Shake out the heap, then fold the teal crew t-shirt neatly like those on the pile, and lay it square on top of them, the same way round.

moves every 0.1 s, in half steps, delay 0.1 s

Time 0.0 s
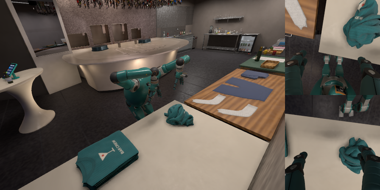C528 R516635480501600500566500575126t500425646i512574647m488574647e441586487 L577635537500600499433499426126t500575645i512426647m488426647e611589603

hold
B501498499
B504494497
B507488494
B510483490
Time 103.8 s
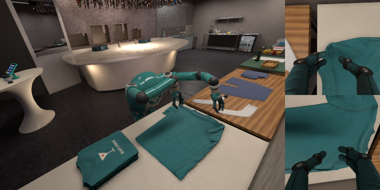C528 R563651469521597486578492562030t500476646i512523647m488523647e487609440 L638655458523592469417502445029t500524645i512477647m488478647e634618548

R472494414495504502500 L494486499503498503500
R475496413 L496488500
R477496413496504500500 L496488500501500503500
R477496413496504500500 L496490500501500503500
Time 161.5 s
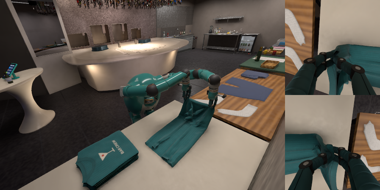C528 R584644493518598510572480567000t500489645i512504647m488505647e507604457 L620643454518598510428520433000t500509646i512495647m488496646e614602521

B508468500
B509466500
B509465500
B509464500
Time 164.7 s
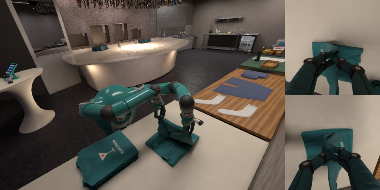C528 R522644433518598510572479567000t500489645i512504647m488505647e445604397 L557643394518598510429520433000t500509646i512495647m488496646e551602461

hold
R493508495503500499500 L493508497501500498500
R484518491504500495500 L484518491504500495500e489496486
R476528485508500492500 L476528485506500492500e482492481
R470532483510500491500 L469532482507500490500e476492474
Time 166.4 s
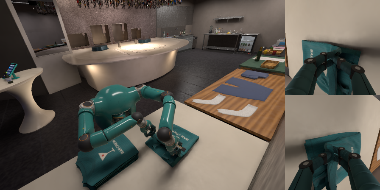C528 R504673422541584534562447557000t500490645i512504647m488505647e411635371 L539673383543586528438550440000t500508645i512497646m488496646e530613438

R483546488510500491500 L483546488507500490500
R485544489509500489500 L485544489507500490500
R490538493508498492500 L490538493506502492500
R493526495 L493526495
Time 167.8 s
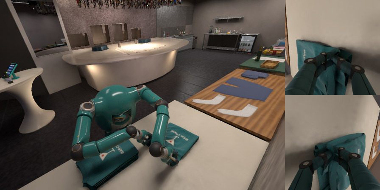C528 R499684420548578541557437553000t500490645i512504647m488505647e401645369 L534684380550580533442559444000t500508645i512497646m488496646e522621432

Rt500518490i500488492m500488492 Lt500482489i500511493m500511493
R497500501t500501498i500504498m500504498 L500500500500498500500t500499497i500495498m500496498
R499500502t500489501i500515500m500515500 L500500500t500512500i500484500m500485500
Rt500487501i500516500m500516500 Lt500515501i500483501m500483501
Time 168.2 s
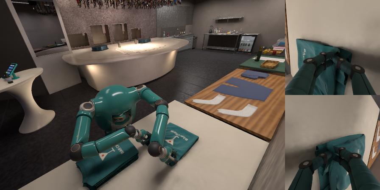C528 R498684420548578541557437553001t500490644i512507646m488508646e401645369 L533684381550580533443559443000t500508644i512494645m488494645e522621432

Rt500487502i500514501m500514501 Lt500515502i500485502m500485502
Rt500495500i500506500m500506500 Lt500506501i500494501m500493501
Rt500499500m500501500 Lt500501500m500499500
hold
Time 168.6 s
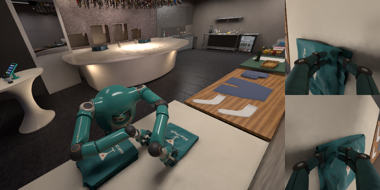C528 R498684420548578541557437553027t500478645i512521646m488521646e401645369 L533684381550580533443559443027t500522646i512479647m488479646e522621432

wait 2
R492494494499500502500 L492496494
R484486486497500503500 L484490486499500502500
R477478479496500505500 L476482481498500505500
R473474477494500508500t500495500i500505500m500504500 L473476477495500507500t500504500i500496500m500496500
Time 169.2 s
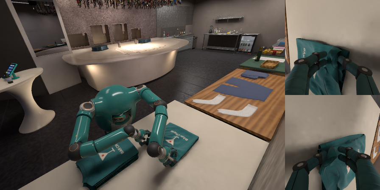C528 R495682418546579539558439554027t500478645i512521646m488521646e398643368 L530682378548581533442558443027t500522645i512479647m488479646e519621431

R479468482491500511500t500487500i500513500m500513500 L478470481493500510500t500513500i500488500m500487500
R488462488487500514500t500488500i500512500m500512500 L486466487492500514500t500512500i500488500
R496462494483500519500 L496464494487500519500
R501464498481500522500e552438510 L499466497485500524500
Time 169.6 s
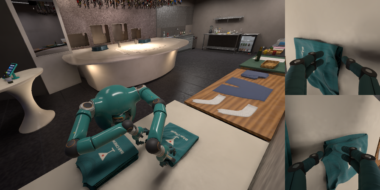C528 R491674415538587532564451559050t500466645i512533647m488533646e401633368 L526675375540588527436548439050t500534646i512468647m488467647e520617432

R504464502479500523500e557436514 L503464499482500527500
R506464501479500523500e559440519 L502464501484500526500
R506466501480500526500e559442524 L502462501484500526500
R507466499481500524500 L502460501484500526500
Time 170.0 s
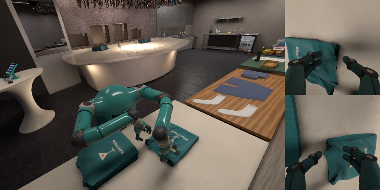C528 R492666414521596518571473565052t500465645i512534647m488534646e413620372 L526667375522596515429527435052t500535646i512466647m488466647e530611438

R507474499483500519500 L501470503487500520500
R505480498488500512500 L502480501492500514500
L500488500
R500498500
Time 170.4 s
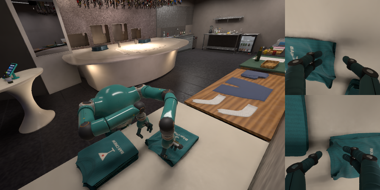C528 R493662414511599509573486567052t500465645i512534647m488534646e420614375 L526662375511599509427514433052t500535646i512466647m488466647e535609443

R500500500
hold
hold
hold
R505508502499500502500 L505510504
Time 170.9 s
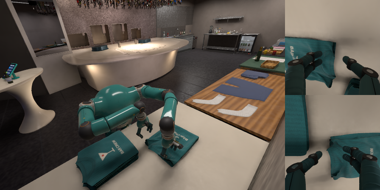C528 R493662414511599509573486567052t500465645i512534647m488534646e420614376 L526662375511599509427514433052t500535646i512466647m488466647e535608443

R513516506 L509520510499500502500
R518526508 L515530515
R520534509 L515536515
R520538509 L515540515
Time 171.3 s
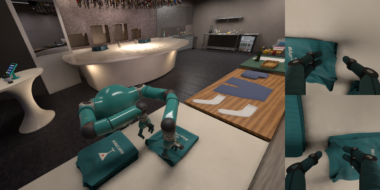C528 R496667416510599509573487567052t500465645i512534647m488534646e424617377 L528668378510599509427513433052t500535646i512466647m488466647e540611445

R518538508497502501500 L513542515499500502500
R514542508 L510542511
R508544506 L506544507
R504544502 L503544503
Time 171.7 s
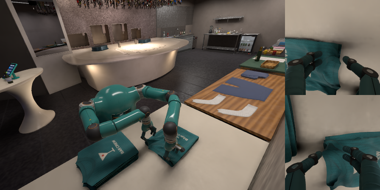C528 R500677417509599507574488566052t500465645i512534647m488534646e428621378 L530677380509599508427513433052t500535646i512466647m488466647e544615447

R502544501 L501544503
R500546500e499522497 L502542501
R500544500e499520497 L502540501
R500534500e500516500 L500532500498502499500e503506499
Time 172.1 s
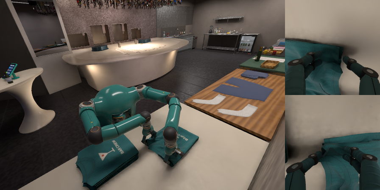C528 R500686417510599507574488566052t500465645i512534647m488534646e428627378 L531687380509599508427513433052t500535646i512466647m488466647e544620447

R499524502e502510501 L498522499e500502500
hold
R500506500
Lm500501500
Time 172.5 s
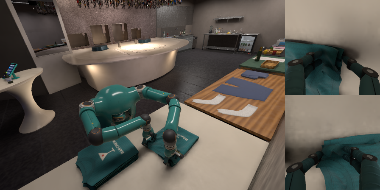C528 R500689417510599507574488566052t500465645i512534646m488534646e428628378 L531689380510599508426512434052t500535646i512466647m488465646e544620447

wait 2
Rm500501501
hold
Rt500503500i500497500m500497500 Lt500497500i500504500m500504500
Rt500505500i500495500m500495500 L502502501t500495500i500505500m500505500
Rm500495500 Lt500495500i500505500m500505500
Rt500505500i500495500m500495500 L500502500t500495500i500505500m500505500
R498502499t500505500i500495500m500495500 Lt500495500i500505500m500505500
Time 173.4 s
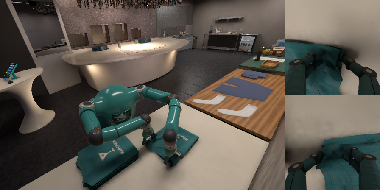C528 R500689417510599508574487566045t500469646i512531647m488531647e428628378 L531689380510599508426513434045t500531646i512470647m488469647e545620447

Rt500505500i500495500m500495500 Lt500495500i500505500m500505500
Rt500505500i500495500m500495500 Lt500495500i500505500m500505500
Rt500505500i500495500m500495500 Lt500495500i500505500m500505500
Rt500505500i500495500m500495500 Lt500495500i500506500m500505500
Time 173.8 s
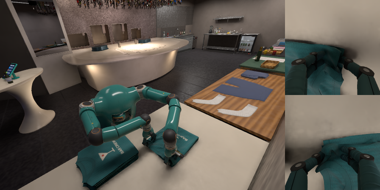C528 R500689417510599508574487566036t500474646i512527647m488527647e428628378 L531689380510599508426513434035t500525646i512474647m488472647e544620447

Rt500505500i500495500m500495500 Lt500495500i500506500m500505500
Rt500505500i500495500m500495500 Lt500494500i500506500m500506500
Rt500506500i500494500m500494500 Lt500494500i500506500
Rt500506500i500494500 Lt500494500i500506500m500506500
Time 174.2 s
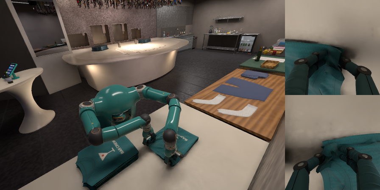C528 R500689417510599508574487566028t500479646i512524647m488525647e428628378 L531689380510599508426513434025t500519646i512479647m488476647e544620447

Rt500506499i500494499m500494499 Lt500494500i500507500m500506500
Rt500507499i500493499m500493499 Lt500494499i500507499m500506499
Ri500493499 Lt500494499i500507499m500507499
Rt500505500 Lt500494499i500508499
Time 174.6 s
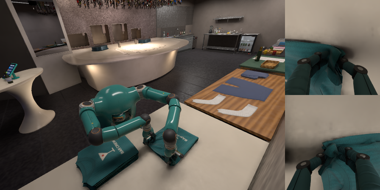C528 R500689417510599508574487566018t500485646i512519647m488522647e428628378 L531689381510599508426513434014t500513646i512484648m488481647e544620447

Rt500505500i500494500m500494500 Lm500506500
Rt500505500i500494500 Lt500495500i500507499m500506500
Rt500506499i500493499m500494499 Lt500499500i500503499m500507500
Rt500501499i500492499m500498499 Lt500498499i500504498m500503498
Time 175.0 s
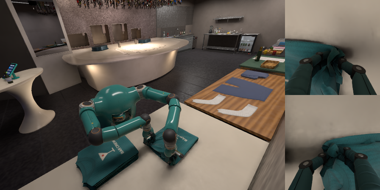C528 R500689417510599508574487566012t500489646i512516648m488519648e428628378 L531689381510599508426513434009t500511647i512486648m488483648e544620447

Rt500506498i500493498m500494498 Lt500488495i500512496m500511496
Rt500516492i500486494m500486495 Lt500478489i500519492m500518492
Rt500526486i500479490m500478492 Lt500472483i500525488m500524489
Rt500527484i500477489m500477491 Lm500522490
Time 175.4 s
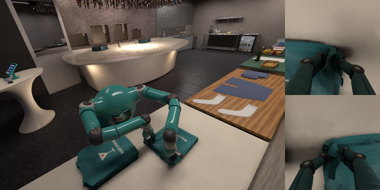C528 R500689417510599508574487566006t500492645i512513647m488516646e428628378 L531689381510599508426513434002t500507645i512488647m488487646e544620447

Rt500525485m500479491
Lt500476485
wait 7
R502496501 L502496501499500502500
R504486502 L504486502
R505474504497500501500 L505474504497500501500
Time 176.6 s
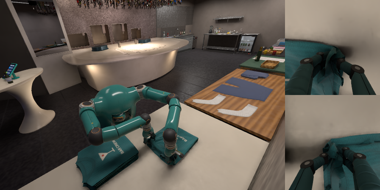C528 R500687418510599507574488566004t500493644i512513647m488514646e428627378 L531688381510599507426512434002t500507644i512489647m488487646e545619448

R506464507 L507464505496500500500
R506458507498500499500 L506458507495500502500
R507460505498500499500 L508460508495500502500
R507462505496500498500 L506460507
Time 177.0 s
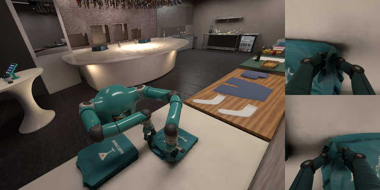C528 R501679419510599506574489567004t500493644i512513647m488514646e430622379 L532679382509600504426509434002t500507644i512489647m488488646e548615452

R508460508 L506460507497500501500
R504468506498500499500 L505470504497500501500
R503480503 L505480504
R502490501 L502490501498500499500
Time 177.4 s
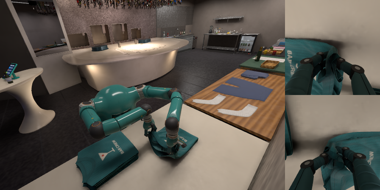C528 R502673420511599504574489567004t500493644i512513647m488514646e431619381 L533673383508600502426508433002t500507644i512489647m488488646e549612454

hold
L500500500
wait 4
R505490504 L505490504
R511478509499502497500 L509478508497500501500
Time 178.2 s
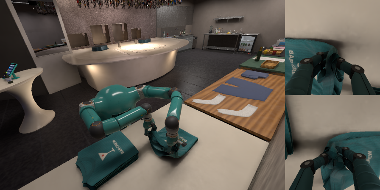C528 R503672420511599504574489567004t500493644i512513647m488514646e432618381 L534672383509600501426507433002t500507644i512489647m488488646e549611455

R515468515 L516466514496502500500
R518460519 L518460519496502500500
R520456520499502497500e520470520 L520456520495500502500
R520456520e517466521 L518456519495500502500e512488518
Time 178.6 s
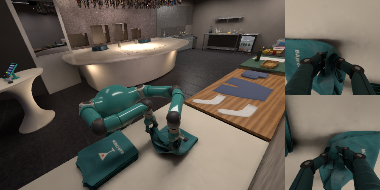C528 R506664423512599503574488566004t500493644i512513647m488514646e435613384 L537664387508600498425505434002t500507645i512489647m488488646e553608461

R520456520499500497500 L518456519496502500500e511478529
R519456517499500497500 L518458519496502500500
R520454520499502497500 L519452517495502502500
R517460521499502497500 L517460521497502503500
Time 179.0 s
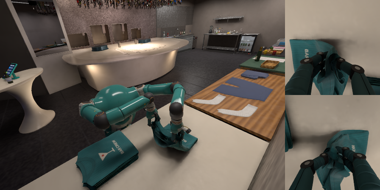C528 R510655428514599502574488566003t500493644i512513647m488514646e439607389 L541655390508600494425502434002t500507645i512489647m488488646e555604467

R520456520 L518456519496500500500
R517456521499500497500 L516456518496500500500
R517456521499502497500 L516456518496502500500
R517454521499502497500 L515454520494502499500
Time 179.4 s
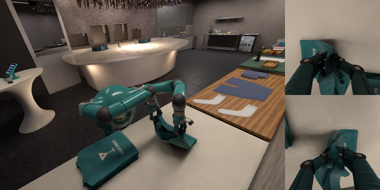C528 R514645432516599502575487565003t500493644i512513647m488514646e442602395 L545645394507599490424499435002t500507645i512489647m488488646e557600473

R520454520499502497500 L515454520493502501500
R517456521500502496500 L517456521493502501500
R516458522498502495500 L517458521494502499500
R516458524498502495500 L514458524492502499500
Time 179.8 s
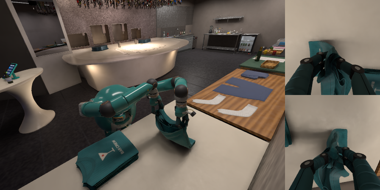C528 R518635436519598501575485564003t500493644i512513647m488514646e445596401 L549635399507599485423495436001t500507645i512489647m488488646e559598479

R516456524501502494500 L513456525491502500500
R515456526501502494500 L512456523491502500500
R513456525498502495500 L510456522491502500500
R510456522498502495500 L510456522494502499500
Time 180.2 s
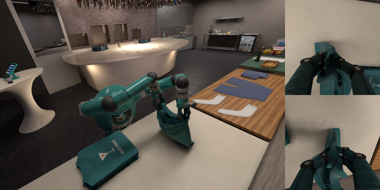C528 R522626442523597500576482563003t500493644i512513647m488514646e447592407 L551626404506597478422491438001t500507645i512489647m488488646e560596486

R508454521501502494500e501470529 L509454519494502499500e499484526
R507452518501502494500 L506452516491502500500
R506450516498502495500 L504452517491504500500
R504450515498502495500 L502452516491504500500
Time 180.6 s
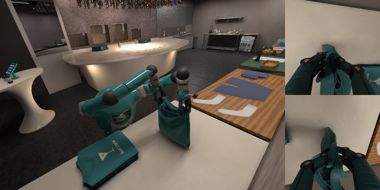C528 R524616446526596499576480562003t500493644i512513647m488514646e447586414 L553616408506596472421488440001t500507645i512489647m488488646e560593490

R502450514498504495500 L501450513491504500500
R499452513498504495500 L500452511492504499500
R498462510498504495500 L499462508494502499500
R499474506 L499472506496500500500
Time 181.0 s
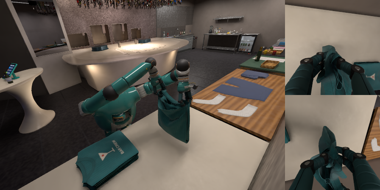C528 R524605449530595497577478560003t500493644i512513647m488514646e447581419 L553605410505594466419484443001t500507645i512489647m488488646e559591492

R501486503
L500496500
hold
hold
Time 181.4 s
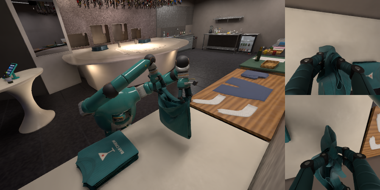C528 R524603450531595497577478560003t500493644i512513647m488514646e447580420 L553603411505594465419483443001t500507645i512489647m488488646e559590492

hold
hold
L500500500498502499500
hold
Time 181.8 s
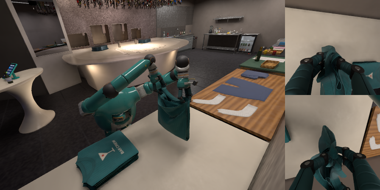C528 R524603450531595497577477560003t500493644i512513647m488514646e447580420 L553603411505594465419483443001t500507645i512489647m488488646e559590493

L500500500500500500500
hold
L500500500
hold
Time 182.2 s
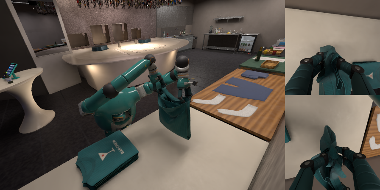C528 R524603450531595497577477560003t500493644i512513647m488514646e447580420 L553603411505593465419483444001t500507645i512489647m488488646e559590492

hold
hold
hold
hold
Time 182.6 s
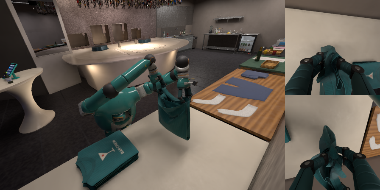C528 R524603450531595497577477560003t500493644i512513647m488514646e447580420 L553603411505593465419483444001t500507645i512489647m488488646e559590492

hold
hold
hold
hold
